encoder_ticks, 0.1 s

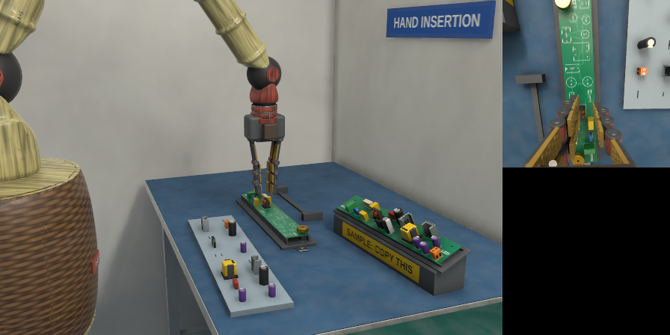R joints -26 27 31 85 0 37 103, 571 262 89, 0 0 -100, -97 -23 1, 21. Torso joints 266. Base. Camera 450 -993 466, 7 97 -25, 100 -7 -2
1755,2358,2406,3010,2048,2467,3214,21,266,0,0,2048

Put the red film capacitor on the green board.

1806,2313,2429,3065,2047,2435,3165,20,266,0,0,2048
